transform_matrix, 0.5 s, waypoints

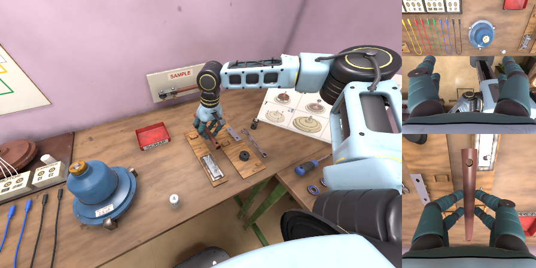R 480 -231 93, 0 0 -100, -1 100 0, 15, tips 19 -15 131, 19 16 131, -19 16 131, -19 -15 131. L 412 240 459, 0 0 -100, 0 -100 0, 112, tips 19 66 131, 19 -66 131, -19 -66 131, -19 66 131. Base. Head -25 47. Camera 126 -34 516, 62 -29 -73, -42 -91 0
right matrix: -1.000 -0.011 -0.001 0.480 -0.011 1.000 -0.003 -0.231 0.001 -0.003 -1.000 0.093; gripper: 0.015; thumb: 0.019 -0.015 0.131; index: 0.019 0.016 0.131; middle: -0.019 0.016 0.131; ring: -0.019 -0.015 0.131
left matrix: 1.000 0.000 -0.002 0.412 0.000 -1.000 0.000 0.240 -0.002 0.000 -1.000 0.459; gripper: 0.112; thumb: 0.019 0.066 0.131; index: 0.019 -0.066 0.131; middle: -0.019 -0.066 0.131; ring: -0.019 0.066 0.131
base: 0.000 0.000 0.000
head: -0.436 0.821

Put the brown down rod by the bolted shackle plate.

right matrix: -1.000 -0.010 -0.003 0.473 -0.010 1.000 0.002 -0.195 0.003 0.002 -1.000 0.079; gripper: 0.001; thumb: 0.019 0.000 0.124; index: 0.019 -0.008 0.120; middle: -0.019 -0.008 0.119; ring: -0.019 0.007 0.120
left matrix: 1.000 0.000 -0.001 0.412 0.000 -1.000 0.000 0.241 -0.001 0.000 -1.000 0.459
